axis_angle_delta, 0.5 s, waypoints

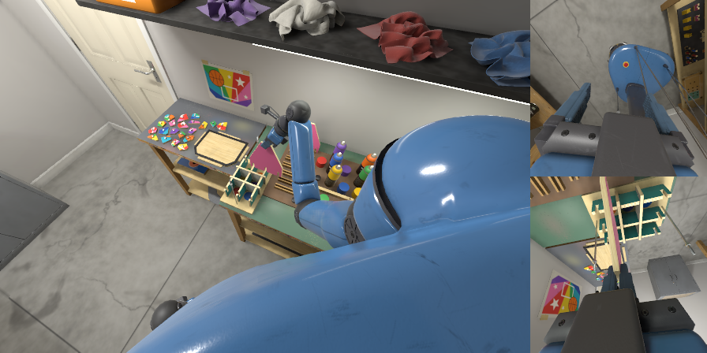R 554 -279 1152, 39 30 -87, -61 79 0, 9. L 172 220 885, 0 0 -100, 5 -100 0, 94. Base. Head -28 58. Camera 91 -32 1741, 47 -25 -85, -47 -88 0

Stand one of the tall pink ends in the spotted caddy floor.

right position: -3.7 16.5 -1.1; rotation: 0.08 -0.01 1.00 0.5; gripper: 0.0
left position: 0.0 0.0 0.0
base: 0.0 0.0 0.0
head: -0.1 0.0
